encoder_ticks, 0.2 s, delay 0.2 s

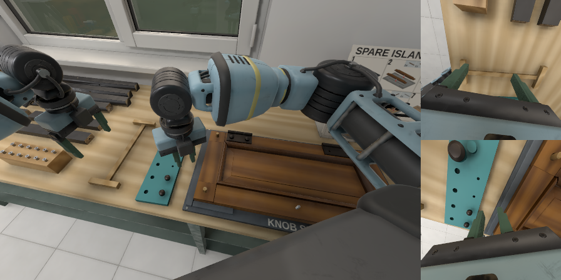R joints 120 19 -87 102 90 -93 77, 464 -30 71, 0 0 -100, 11 -99 0, 28. L joints 114 33 -73 82 -98 102 102, 594 212 94, 1 0 -100, 82 -58 0, 95. Torso joints 359. Base. Head -17 49. Camera 206 -23 437, 63 -20 -75, -30 -96 0
3410,2263,1053,3209,3070,995,2919,28,3340,2428,1215,2981,933,3206,3203,95,359,0,0,2048,1852,2602

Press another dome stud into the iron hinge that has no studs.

3392,2155,1039,3144,3049,1010,2852,28,3337,2427,1214,2980,931,3204,3202,95,360,0,0,2048,1852,2602
